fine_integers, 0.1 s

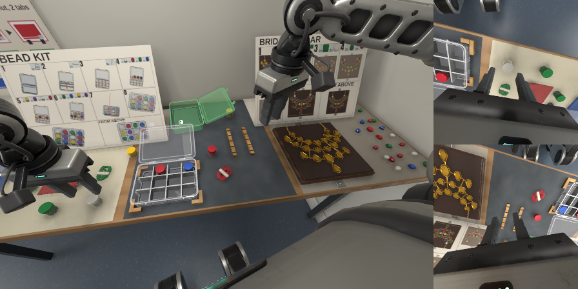R 351 -280 172, 0 0 -100, -20 98 0, 31. L 390 191 74, 1 1 -100, 26 96 1, 46. Base. Head -23 49. Camera 112 -31 429, 61 -26 -75, -39 -92 0
35060,-28033,17246,-3187,31222,-40,3052,39044,19058,7422,4152,31087,93,4553,0,0,0,-4045,8493

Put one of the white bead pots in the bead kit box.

35068,-28019,17245,-3188,31223,-42,3052,39285,19620,6522,4146,31116,-50,4553,-5,1,2,-4045,8491
